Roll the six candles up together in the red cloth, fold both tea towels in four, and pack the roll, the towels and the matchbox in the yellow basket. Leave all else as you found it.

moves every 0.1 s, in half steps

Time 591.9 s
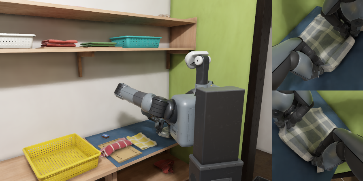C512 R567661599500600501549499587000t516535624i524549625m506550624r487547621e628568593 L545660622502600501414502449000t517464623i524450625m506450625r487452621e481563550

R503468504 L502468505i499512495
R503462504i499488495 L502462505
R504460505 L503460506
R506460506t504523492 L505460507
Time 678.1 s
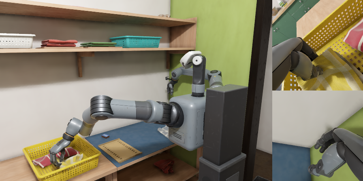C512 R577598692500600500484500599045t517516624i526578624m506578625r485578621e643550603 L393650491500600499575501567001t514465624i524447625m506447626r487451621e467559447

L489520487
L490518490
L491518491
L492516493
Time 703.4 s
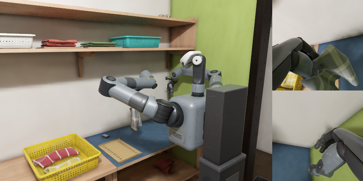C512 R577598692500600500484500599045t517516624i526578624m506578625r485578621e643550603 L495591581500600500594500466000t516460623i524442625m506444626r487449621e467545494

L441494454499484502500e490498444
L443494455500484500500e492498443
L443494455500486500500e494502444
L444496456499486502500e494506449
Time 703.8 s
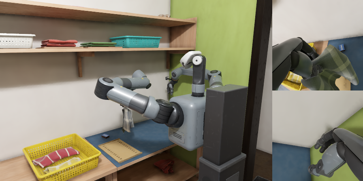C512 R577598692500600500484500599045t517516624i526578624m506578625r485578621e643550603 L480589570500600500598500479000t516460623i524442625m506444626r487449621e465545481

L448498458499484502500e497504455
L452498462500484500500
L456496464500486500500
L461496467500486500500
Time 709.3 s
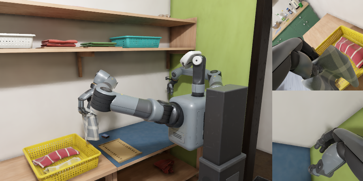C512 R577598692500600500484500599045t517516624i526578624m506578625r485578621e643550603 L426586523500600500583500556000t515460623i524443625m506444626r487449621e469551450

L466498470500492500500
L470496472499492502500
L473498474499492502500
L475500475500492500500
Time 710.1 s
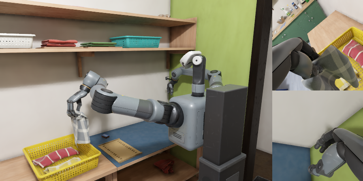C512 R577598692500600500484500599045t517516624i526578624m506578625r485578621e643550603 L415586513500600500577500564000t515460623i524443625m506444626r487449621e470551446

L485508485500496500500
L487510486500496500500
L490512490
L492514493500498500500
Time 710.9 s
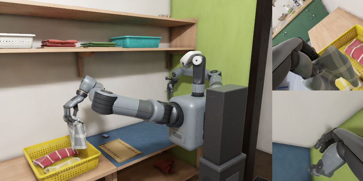C512 R577598692500600500484500599045t517516624i526578624m506578625r485578621e643550603 L411593509500600500575500567000t515460623i524443625m506444626r487449621e471552444

L504524502
L505524503
L505526503
L506526506
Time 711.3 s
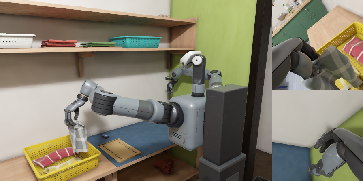C512 R577598692500600500484500599045t517516624i526578624m506578625r485578621e643550603 L412598510500600500575500567000t515460623i524443625m506444626r487449621e471553444

L506526506
L506526506
L508526507
L508526507
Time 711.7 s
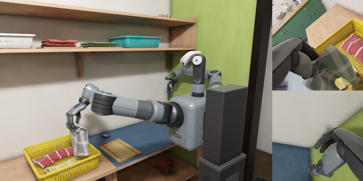C512 R577598692500600500484500599045t517516624i526578624m506578625r485578621e643550603 L413604512500600500575500567000t515460623i524443625m506444626r487449621e470554445

L508524507
L508522507
L506520506
L506518506
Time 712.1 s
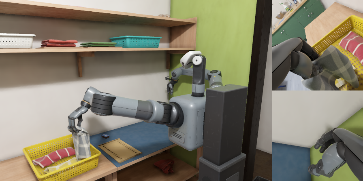C512 R577598692500600500484500599045t517516624i526578624m506578625r485578621e643550603 L415610513500600499575500567000t515460623i524443625m506444626r487449621e469554445

L506516506e500494504
L504514505
L504510505
L505512503
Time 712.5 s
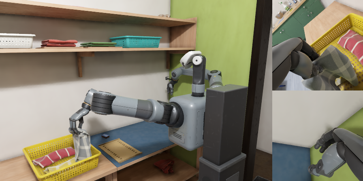C512 R577598692500600500484500599045t517516624i526578624m506578625r485578621e643550603 L416613514500600500575500567000t515460623i524443625m506444626r487449621e469554446

L504508502
hold
hold
hold
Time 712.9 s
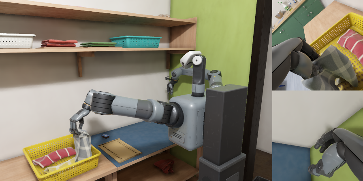C512 R577598692500600500484500599045t517516624i526578624m506578625r485578621e643550603 L416613514500600500575500567000t515460623i524443625m506444626r487449621e469554447

L500500500
hold
hold
hold
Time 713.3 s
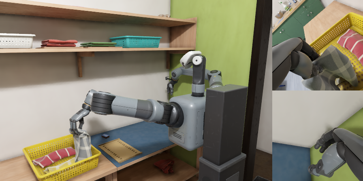C512 R577598692500600500484500599045t517516624i526578624m506578625r485578621e643550603 L416614514500600500575500567000t515460623i524443625m506444626r487449621e469554447

hold
hold
L501502498
hold
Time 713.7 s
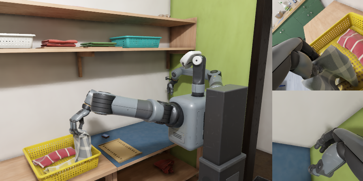C512 R577598692500600500484500599045t517516624i526578624m506578625r485578621e643550603 L416614514500600500575500567000t515460623i524443625m506444626r487449621e469554447

L499506497
L496510498
L496514495
L496514495
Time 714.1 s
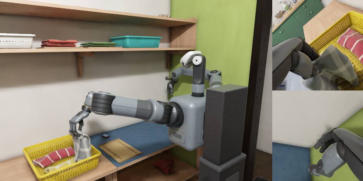C512 R577598692500600500484500599045t517516624i526578624m506578625r485578621e643550603 L416616514500600499575500567000t515460623i524443625m506444626r487449621e469554447

L494516494
L493518492
L493518492
L491516491
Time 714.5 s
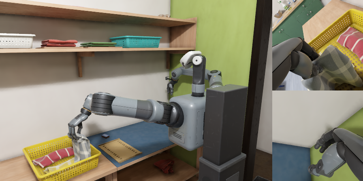C512 R577598692500600500484500599045t517516624i526578624m506578625r485578621e643550603 L414620512500600499575500567000t515460623i524443625m506444626r487449621e469555446

L490516490
L489516487
L489516487
L487516486
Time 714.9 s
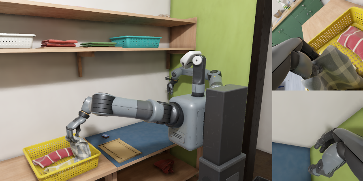C512 R577598692500600500484500599045t517516624i526578624m506578625r485578621e643550603 L411624509500600499575500567000t515460623i524443625m506444626r487449621e469555446

L485516485
L485516485
L485514485
L485512485
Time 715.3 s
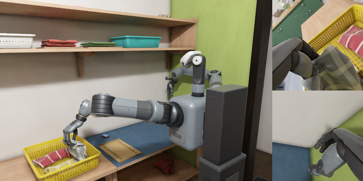C512 R577598692500600500484500599045t517516624i526578624m506578625r485578621e643550603 L408627506500600499575500567000t515460623i524443625m506444626r487449621e469556445

L484514484
L484514484
L485514482
L485514482
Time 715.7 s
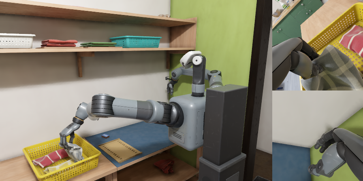C512 R577598692500600500484500599045t517516624i526578624m506578625r485578621e643550603 L405630503500600499575500567000t515460623i524443625m506444626r487449621e469556444

L484516484
L484516484
L484516484
L485516485
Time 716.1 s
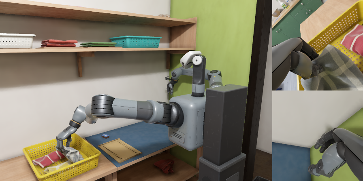C512 R577598692500600500484500599045t517516624i526578624m506578625r485578621e643550603 L401634499500600499575500567000t515460623i524443625m506444626r487449621e469557444

L485516485
L485518485
L485518485
L485518485
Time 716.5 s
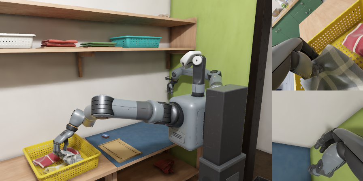C512 R577598692500600500484500599045t517516624i526578624m506578625r485578621e643550603 L397638496500600499575500567000t515460623i524443625m506444626r487449621e469558444

L487520486
L486520488
L486518488
L487520486
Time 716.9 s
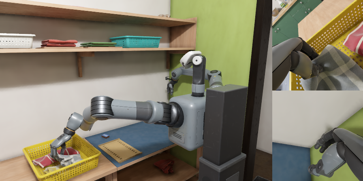C512 R577598692500600500484500599045t517516624i526578624m506578625r485578621e643550603 L394643493500600499575500567000t515460623i524443625m506444626r487449621e468559445

L487520486
L488520489
L489520487
L489520487
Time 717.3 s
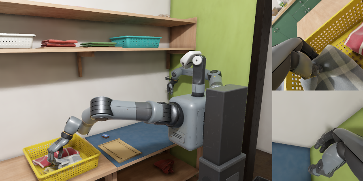C512 R577598692500600500484500599045t517516624i526578624m506578625r485578621e643550603 L392647490500600499575500567000t515460623i524443625m506444626r487449621e467560446

L490518490
L491518491
L493516492
L493514492
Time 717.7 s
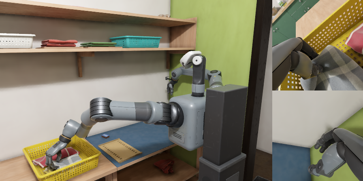C512 R577598692500600500484500599045t517516624i526578624m506578625r485578621e643550603 L390651488500600499575500567000t515460623i524443625m506444626r487449621e467561447

L494512494
L496510495
L497506496
L497504496
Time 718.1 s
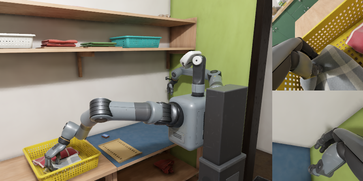C512 R577598692500600500484500599045t517516624i526578624m506578625r485578621e643550603 L389653488500600499575500567000t515460623i524443625m506444626r487449621e466562448

hold
hold
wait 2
L498500499t503491497i500504498m500501498r499494501
L496500498t502510500i501490500m500488499r499486501
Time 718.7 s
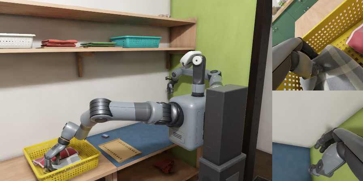C512 R577598692500600500484500599045t517516624i526578624m506578625r485578621e643550603 L388653487500600500575501567001t516459623i524442625m506442625r487446622e466562448

L497500496t501524501i502482500m500482499r498476500
Lt500527501i502479500r498482499
L499500497t500517501i501487500m500488500
L496500498i500495500r499494499
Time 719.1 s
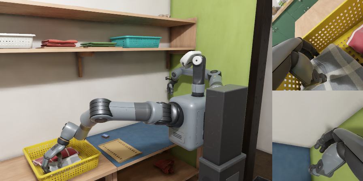C512 R577598692500600500484500599045t517516624i526578624m506578625r485578621e643550603 L388653487500600500575500567046t517485624i526421625m506423625r485425621e466562448

Lt500501500
L498500499
L497498496
hold
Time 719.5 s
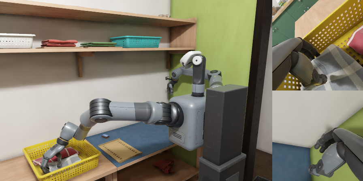C512 R577598692500600500484500599045t517516624i526578624m506578625r485578621e643550603 L387653486500600499575500567047t517485624i526421625m506421625r485422621e466562448

L497500496
hold
L498500499
L498500499
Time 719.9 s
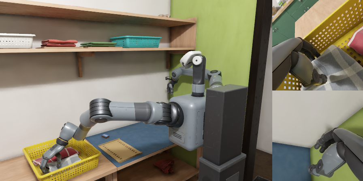C512 R577598692500600500484500599045t517516624i526578624m506578625r485578621e643550603 L387653486500600499575500567047t517485624i526421625m506421625r485422621e466562448

L497500496
hold
hold
hold
L502492501
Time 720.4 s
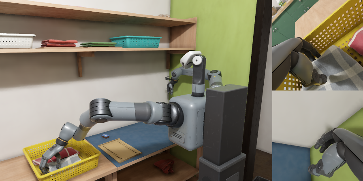C512 R577598692500600500484500599045t517516624i526578624m506578625r485578621e643550603 L386653485500600500575500567047t517485624i526421625m506421625r485422621e466562448

L502486501
L500480500
L499474502
L501472503
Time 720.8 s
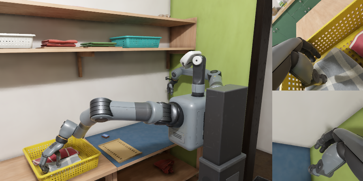C512 R577598692500600500484500599045t517516624i526578624m506578625r485578621e643550603 L387650485500600500574501567047t517485624i526421625m506421625r485422621e467561447

L502472501
L501472498
L500472500
L500472500
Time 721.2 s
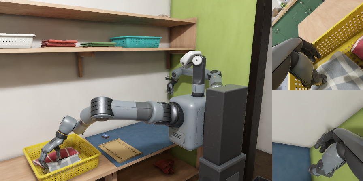C512 R577598692500600500484500599045t517516624i526578624m506578625r485578621e643550603 L387643486500600500575500567047t517485624i526421625m506421625r485422621e468560445

L500474500
L501480503
L501484503
L500490500
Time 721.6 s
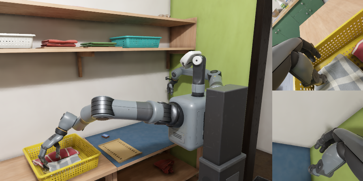C512 R577598692500600500484500599045t517516624i526578624m506578625r485578621e643550603 L387638486500600500575500567047t517485624i526421625m506421625r485422621e469558444

hold
hold
L502498501500502500500t500503500i500498500m500498500r500497500
L503496504500506500500t500508500i501493500m500492500r499492500
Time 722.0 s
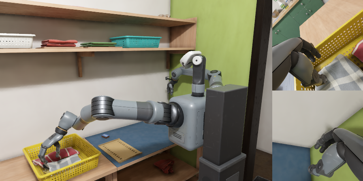C512 R577598692500600500484500599045t517516624i526578624m506578625r485578621e643550603 L387638486500600499575500566048t517485624i526421625m506421625r485421621e469558443

L502490508500508500500t500513500i501487500m500487500r499487500
L505486512500508500500t500513500i501488500m500487500r499488500
L508482518500506500500m500492500r499492500
L510480524501506498500
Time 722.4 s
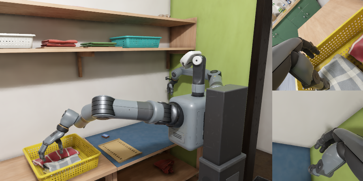C512 R577598692500600500484500599045t517516624i526578624m506578625r485578621e643550603 L388634489500600500579500561077t517500624i528407625m506406625r483407621e470558443

L510476528501506498500i500499500
L512476532500508500500
L515476535500510500500
L516474541500510500500
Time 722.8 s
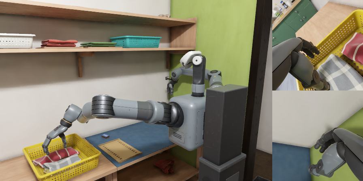C512 R577598692500600500484500599045t517516624i526578624m506578625r485578621e643550603 L391629497500600500583500556078t517501624i528406625m506406625r483406621e470557443

L520476547500510500500
L521478553500512500500
L521480557500516500500
L524484561501518498500
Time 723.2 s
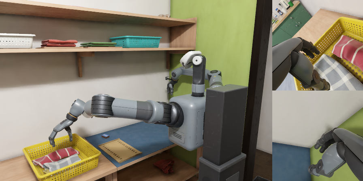C512 R577598692500600500484500599045t517516624i526578624m506578625r485578621e643550603 L395625507500600500587500549078t517501624i528406625m506406625r483406621e469557445

L526486565501520498500e492496518
L528488570502522501500e492494523
L528490574502524501500
L529492575500524500500
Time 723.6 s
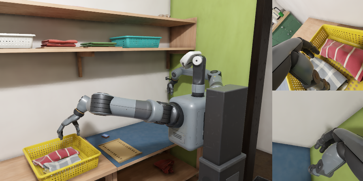C512 R577598692500600500484500599045t517516624i526578624m506578625r485578621e643551603 L402622524500600500595500532078t517501624i528406625m506406625r483406621e467556450

L531496576500524500500
L532498579500526500500
L534502580500528500500
L534502580500528500500
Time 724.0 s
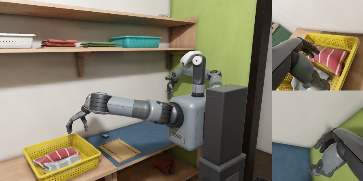C512 R577598692500600500484500599045t517516624i526578624m506578625r485578621e643550603 L409622542500600500599500512078t517501624i528406625m506406625r483406621e464557458

L532506579501528498500
L532506579503528499500
L533508577502526501500
L532510575500526500500e493502546
